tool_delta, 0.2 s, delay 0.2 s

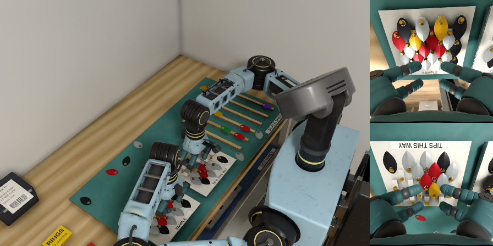R 18 963 821, 2 100 -1, -58 0 -81, 28, tips 19 -22 109, 19 22 109, -19 22 109, -19 -22 109. L -66 946 642, 0 100 0, 62 0 78, 29, tips 19 22 109, 19 -23 110, -19 -22 109, -19 22 109. Base. Camera 1023, -1 69 72, 100 2 0

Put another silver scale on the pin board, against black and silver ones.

R494488483500498500501t500499500i500500500m500500500r500500500 L500500500t500500500i500499500m500501500r500499500 B500500500
